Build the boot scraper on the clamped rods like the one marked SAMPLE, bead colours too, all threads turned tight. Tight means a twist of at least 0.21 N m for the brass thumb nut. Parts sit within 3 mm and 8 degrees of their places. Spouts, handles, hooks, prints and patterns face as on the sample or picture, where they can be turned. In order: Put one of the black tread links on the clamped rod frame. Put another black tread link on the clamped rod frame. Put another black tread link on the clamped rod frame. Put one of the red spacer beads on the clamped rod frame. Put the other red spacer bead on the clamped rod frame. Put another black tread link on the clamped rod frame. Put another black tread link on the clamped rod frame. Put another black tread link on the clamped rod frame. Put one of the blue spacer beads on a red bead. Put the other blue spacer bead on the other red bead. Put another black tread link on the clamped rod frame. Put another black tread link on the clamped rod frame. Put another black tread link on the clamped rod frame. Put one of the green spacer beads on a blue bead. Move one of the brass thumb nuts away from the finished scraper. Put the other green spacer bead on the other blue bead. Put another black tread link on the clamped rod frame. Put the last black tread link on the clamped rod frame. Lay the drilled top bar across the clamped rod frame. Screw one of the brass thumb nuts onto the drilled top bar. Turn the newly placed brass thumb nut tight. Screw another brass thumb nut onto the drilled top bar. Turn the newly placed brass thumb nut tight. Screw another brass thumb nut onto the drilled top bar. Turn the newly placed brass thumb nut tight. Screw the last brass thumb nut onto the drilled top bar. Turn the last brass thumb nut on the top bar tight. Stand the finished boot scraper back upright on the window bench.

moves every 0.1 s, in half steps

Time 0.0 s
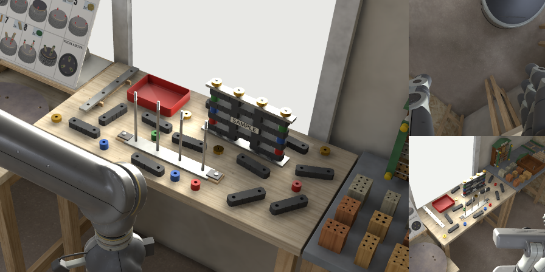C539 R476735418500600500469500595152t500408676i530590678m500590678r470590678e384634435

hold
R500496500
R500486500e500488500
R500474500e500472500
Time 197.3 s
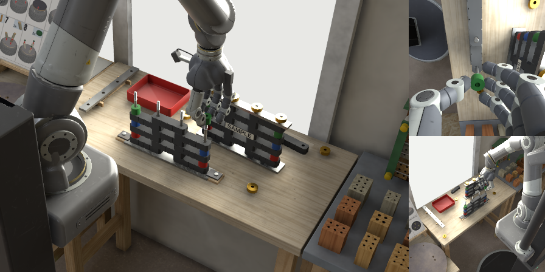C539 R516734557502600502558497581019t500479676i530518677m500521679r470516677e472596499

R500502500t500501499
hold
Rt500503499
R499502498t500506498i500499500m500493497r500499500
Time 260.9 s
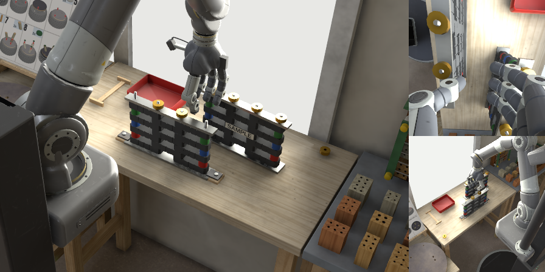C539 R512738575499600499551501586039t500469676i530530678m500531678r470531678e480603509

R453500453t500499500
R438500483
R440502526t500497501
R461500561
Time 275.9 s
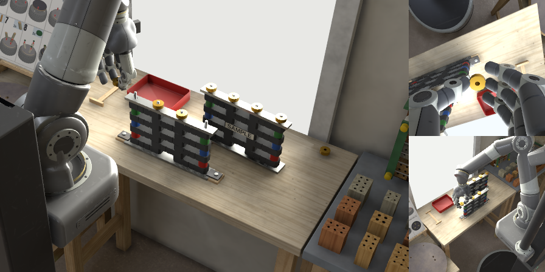C539 R461730588500600501443499582025t500476675i530521678m500524678r470522678e471599510

R561494478
R538502487
R516502495
hold
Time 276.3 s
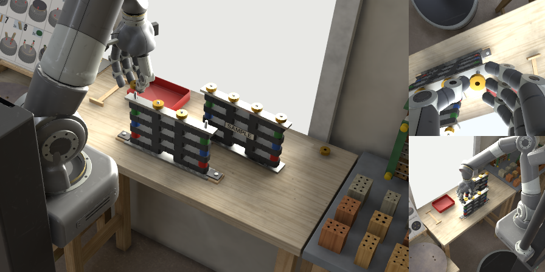C539 R470730584500600501443499582025t500476675i530521678m500524678r470522678e473598507

hold
R498508501
R497516502500500497500
R497518502
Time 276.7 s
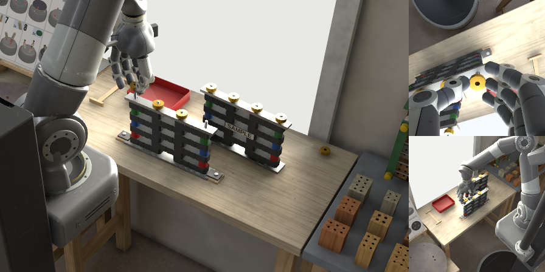C539 R470731585501600501443500582025t500476675i530521678m500524678r470522678e473599508

R498514501
R502512499
R502510499
R500506500
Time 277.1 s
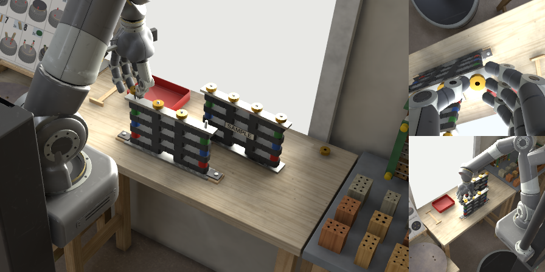C539 R470734585501600501443500582025t500476675i530521678m500524678r470522678e474600510

hold
hold
R500504500500542500500
R497508500502584499500
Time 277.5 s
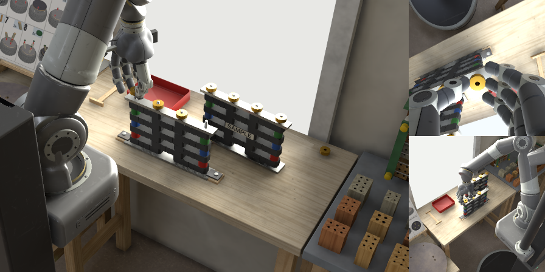C539 R470735585502600501454500589025t500476675i530521678m500524678r470522678e473600511

R498510501502598499500e481498514
R498510501500598500500
R500508500500598500500
R500502500502590499500
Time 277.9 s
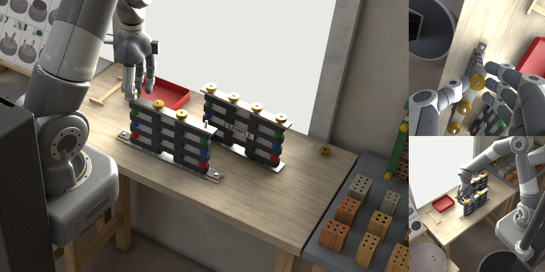C539 R469737585502600499528500596025t500476675i530521678m500524678r470522678e468600514

R498500501502556499500
R500500500
R500500500
hold
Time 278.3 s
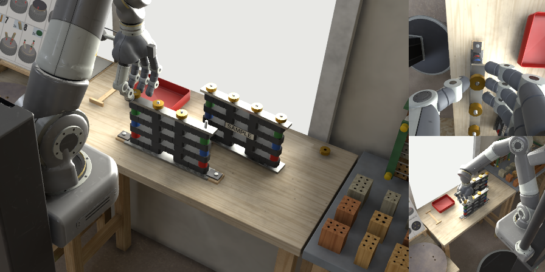C539 R469737585503600499551499586025t500476675i530521678m500524678r470522678e466599514

hold
hold
R494504536500500503500t500502500m500497499
R495506571501500504500t500501500m500500501
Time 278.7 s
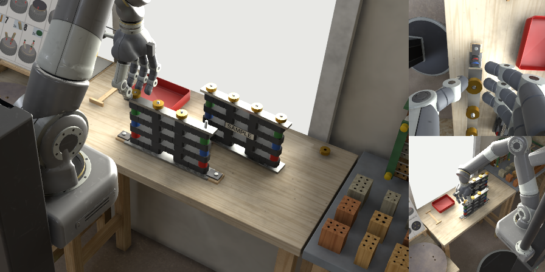C539 R468737589501600499551500586027t500471677i530521678m500521678r470522678e467600516

R521504579t500501499i500502500m500504500r500502500
R552502561t500502498i500503500m500505500r500503500
R569498516t500499499i500505500m500506500r500505500
R565496477t500495500i500507500m500506500r500507500
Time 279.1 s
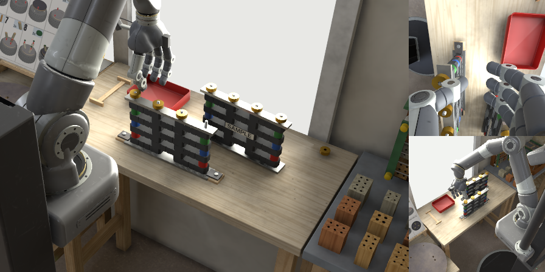C539 R479738598500600499550500586032t500472675i530525678m500527678r470525678e473606523

R527498448i500506500
R487502435t500496500e488474457
R452502451i500502500
R436502480
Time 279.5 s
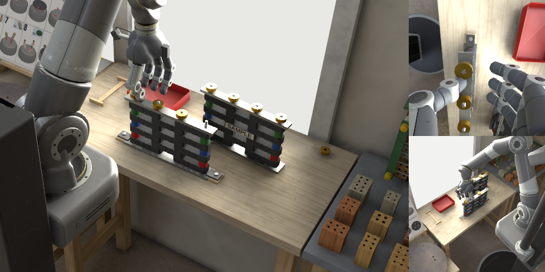C539 R476738586501600500550500586039t500468675i530530678m500530678r470530678e471601515

R437500526t500496501
R461500561
R506500570t500503500
R546500556t500505499
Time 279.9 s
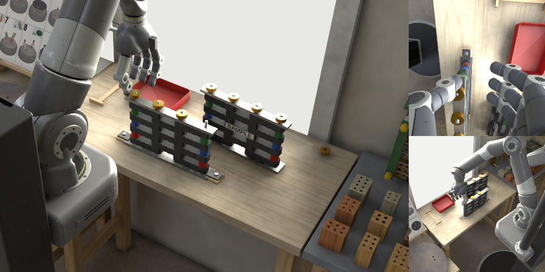C539 R470738598501600499550500586045t500463677i530530678m500531678r470530678e470604521

R569498519t500507499
R571498478
R533498446
R487500435t500501500
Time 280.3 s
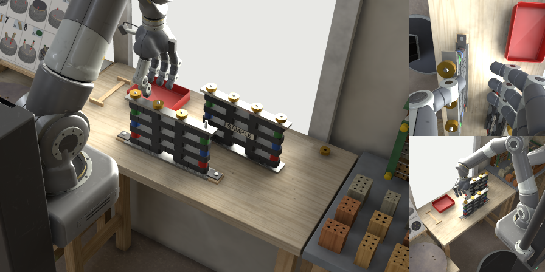C539 R480738591500600500550500586038t500469676i530530678m500531678r470530678e474604519

R453502453500500500500t500499500
R437502482
R440500527t500496500
R461500561
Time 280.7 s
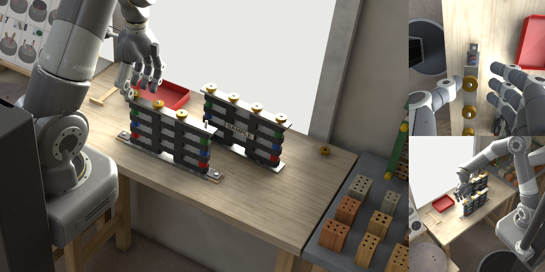C539 R469738590500600500550500586045t500462676i530530678m500531678r470530678e469601517

R503500572t500503499e521528542
R544500557t500506499e532528531
R570498521t500507499e531514505
R572498480e523500481
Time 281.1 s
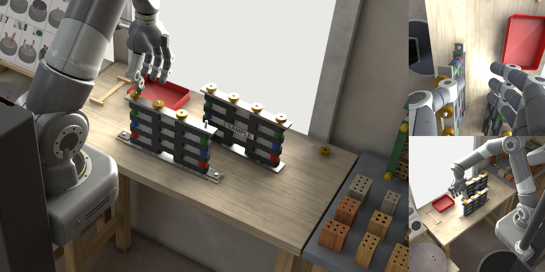C539 R478738598500600499551501586040t500467675i530530678m500531678r470530678e474606523

R533498446e503482463
R486502433t500500501
R453502453t500499500
R438500483
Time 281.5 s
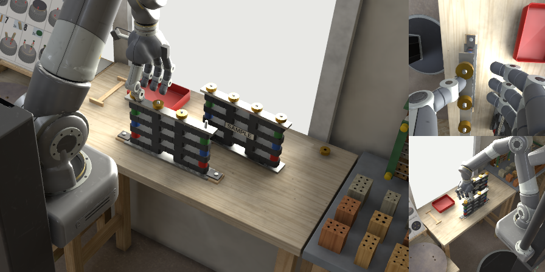C539 R475738586500600500551500586040t500467676i530530678m500531678r470530678e472601515

R441500528t500498500
R462500563
R505500571
R544500557t500506499
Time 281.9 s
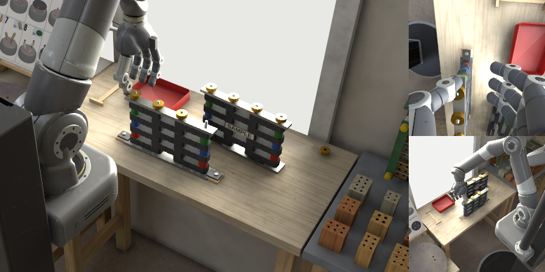C539 R470738598500600499551500586044t500463676i530530678m500531678r470530678e470604521

R569498519t500507499
R572496480
R532498449t500502500
R487502435t500499500
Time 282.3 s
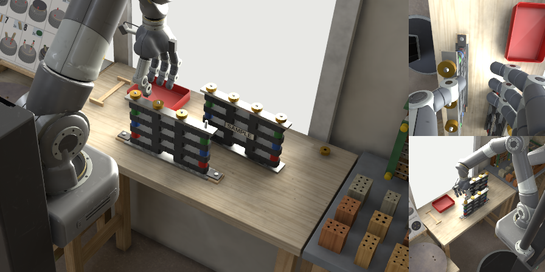C539 R480738591500600500551500586039t500469676i530530678m500531678r470530678e474604519

R453502453
R438500483e478488494
R438500528e491506519
R462500563
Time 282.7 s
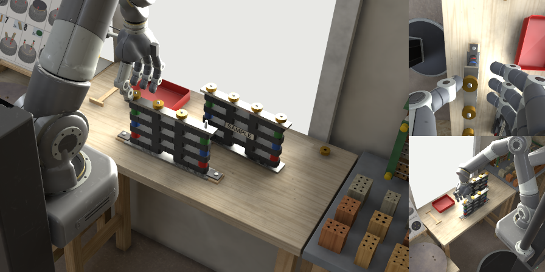C539 R469738590500600500550500586044t500463676i530530678m500531678r470530678e470601517

R506500575
R544500564t500505499
R571498522t500506499
R572498477t500503500
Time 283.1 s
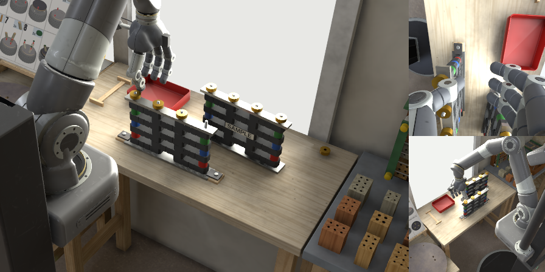C539 R479738599500600499551501586040t500467676i530530678m500531678r470530678e474606523

R534498441t500501500
R488500427
R452502451t500499500
R435502486
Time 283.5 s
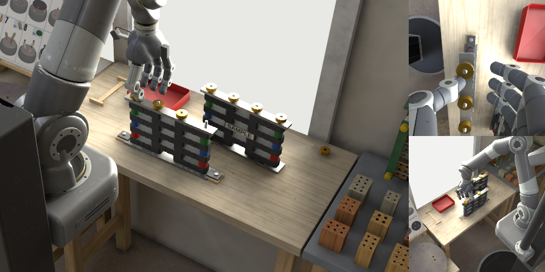C539 R475738586500600500551500586040t500467676i530530678m500531678r470530678e471601515

R444502529
R463500564
R502498580t500505499
R542498574t500507499e533534538
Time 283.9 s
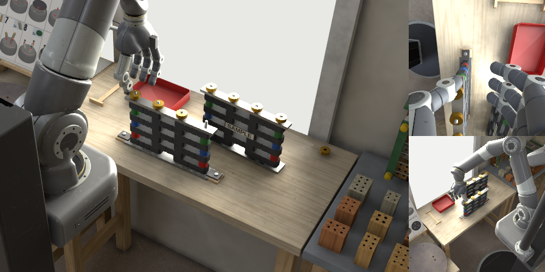C539 R470738599500600499550500586043t500464676i530530678m500531678r470530678e470604522

R570498525t500507499
R573498471t500503500
R536498434t500501500
R492502422t500499500
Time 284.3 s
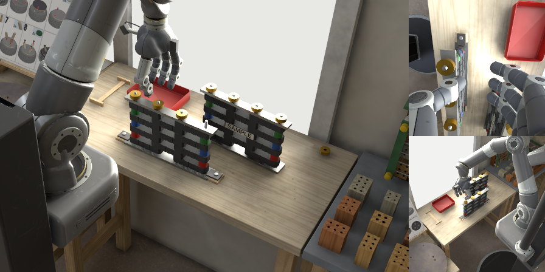C539 R481738591500600500551500586039t500468676i530530678m500531678r470530678e475604519

R452502448
R433500480
R453500497
hold
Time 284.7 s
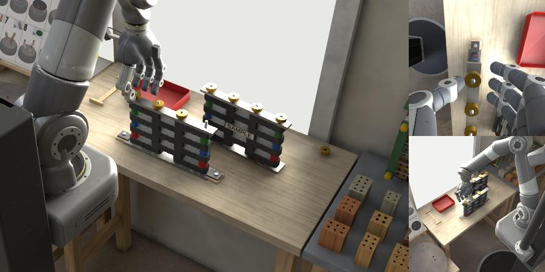C539 R471738586501600500550500586041t500467676i530530678m500531678r470530678e469600515

R500502503
hold
R498500507
R486500532t500501500
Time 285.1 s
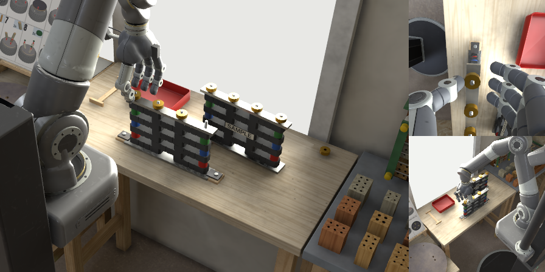C539 R470738587500600500551500586042t500465676i530530678m500531678r470530678e469601515

R482500560
R507498577t500504499
R542498574t500508499
R569498524t500508499
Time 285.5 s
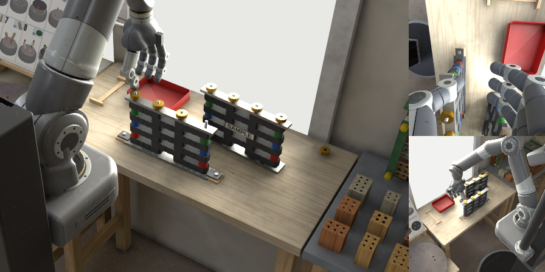C539 R474738601500600499551501586040t500467676i530530678m500531678r470530678e472606524

R574498469t500502500e529496472
R536498431
R491502423t500498500
R449502448
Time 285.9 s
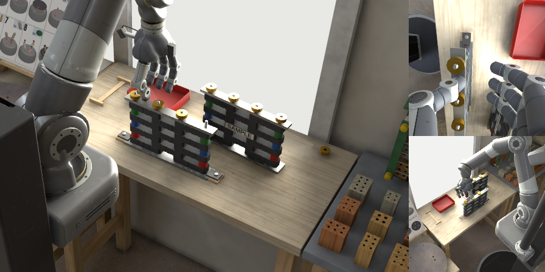C539 R479738588500600500551500586039t500468676i530530678m500531678r470530678e474603516

R429500485t500499500
R440500529
R463500564
R503500579
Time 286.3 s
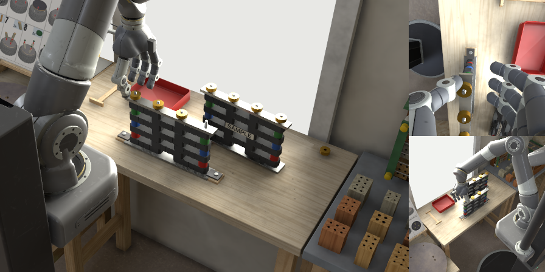C539 R468738595500600499550500586044t500463676i530530678m500531678r470530678e470602519

R544500570t500506499
R571500522t500505499
R573498471t500502500
R536498434e507478452
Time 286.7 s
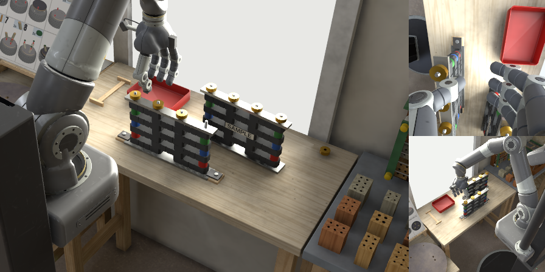C539 R482737596500600499551500586039t500468676i530530678m500531678r470530678e475606522

R491500423t500499500e488468449
R452502448
R432502485
R441502528
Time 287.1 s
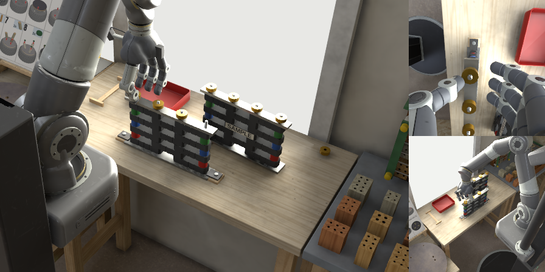C539 R472738587500600500550500586043t500465676i530530678m500531678r470530678e471601515

R462500563
R502500580t500505499
R542500574t500507499
R571498522t500506499
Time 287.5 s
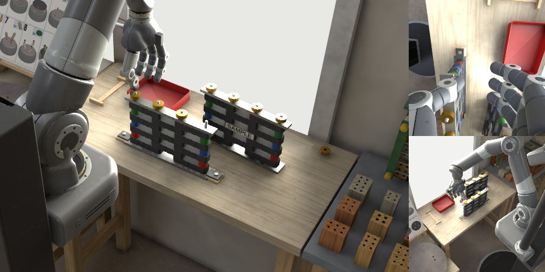C539 R474738601500600499550501586040t500467676i530530678m500531678r470530678e473606524

R575498470t500502500
R538498433
R491502423t500499500
R451502449
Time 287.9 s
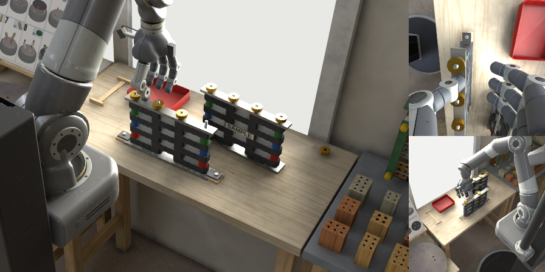C539 R479738587500600500551500586039t500468676i530530678m500531678r470530678e473602516

R433500480e476486491
R455500496
R482502503
hold
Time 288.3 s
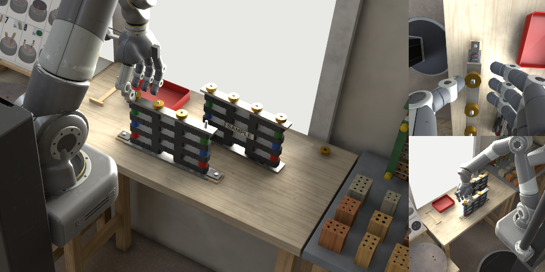C539 R471738586500600500551500586041t500467676i530530678m500531678r470530678e470600515

R500500503
R501498502
hold
R499494498t500500501i500502500m500501500r500502500
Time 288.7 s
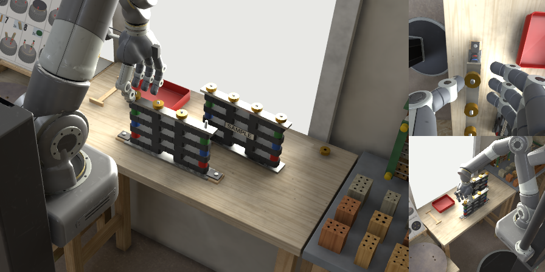C539 R471738586500600500551500586041t500466676i530531678m500531678r470530678e470600515

R492486493
R491470491t500499500
R495450494m500501500
R499452498
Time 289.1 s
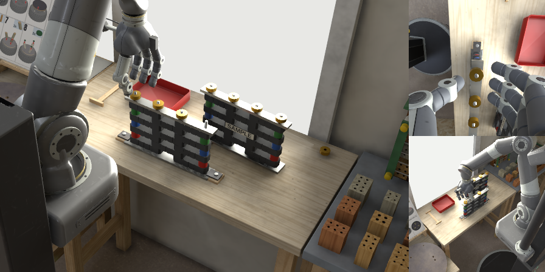C539 R470729585500600500551500586043t500466676i530532678m500532678r470532678e466597510

R500476500
hold
hold
hold
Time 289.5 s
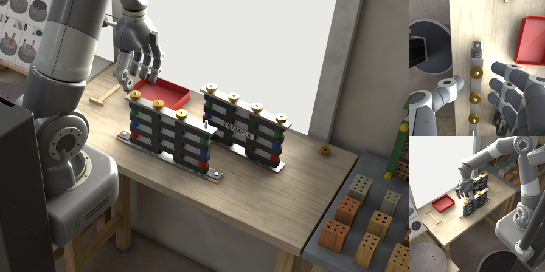C539 R470728585500600500551500586043t500465676i530532678m500532678r470532678e465596509

Rr500501501
Rt500492503i500512503m500508503r500514504
Rt500474506i500538504m500527505r500543503
Rt500455503i500574490m500543502r500564494
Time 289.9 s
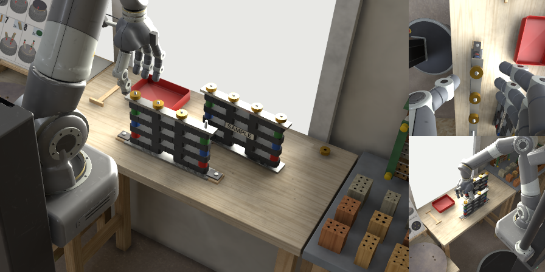C539 R470728585500600500551500586074t500451681i530557683m500549683r470559683e465596509

Rt500451497i500568483m500543498r500572479
Rt500466495i500552476m500534495r500552476
Rt500483496
Rt500490497i500513490r500508493
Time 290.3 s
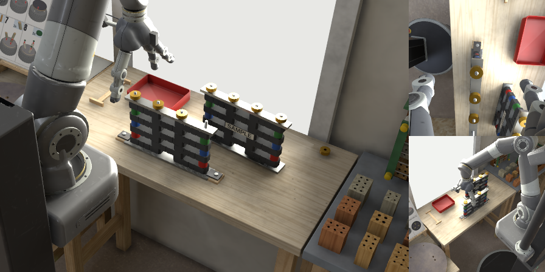C539 R470728585500600500551500586152t500412678i530621660m500589679r470619662e465596509

Rr500505496
R504498499t500501499i500503498m500496500r500505495
R532496499500494500500t500511500m500488500
R560496498499488498500
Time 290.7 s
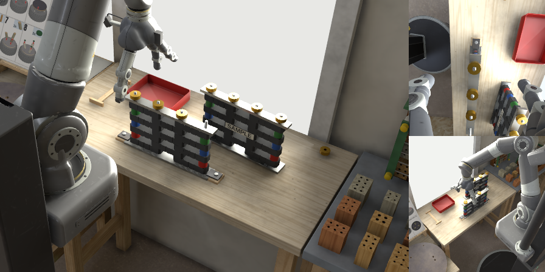C539 R474727585501600500548500588143t500415677i530625657m500581679r470620661e466596508

R585500497499484498500t500510499m500490499
R595502498499478498500t500508499m500490499
R600502498499472496500t500507499m500489499
R603502499499470496500t500506500m500488500
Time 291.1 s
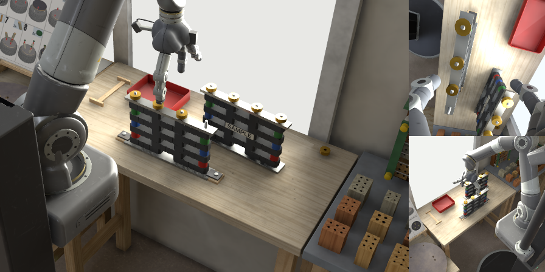C539 R496728585502600499530500595120t500425676i530625657m500568678r470619662e474599508

R602504497499468496500t500507500m500488500
R602504497499466496500t500507500m500487501e548522495
R602504497501464494500t500508499m500488500e550524493
R605504498501462494500t500509500m500488500e547524493
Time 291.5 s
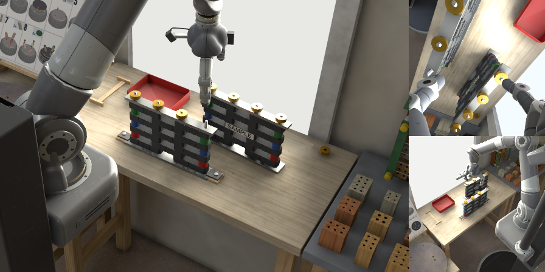C539 R519729584505600500503500600097t500433676i530625657m500553678r470619662e484604507

R605504498500462493500t500509500m500488500e545526494
R602504497500462493500t500509500m500488500
R602504497501460494500t500510500m500488500
R602502497501460494500t500510500m500488500
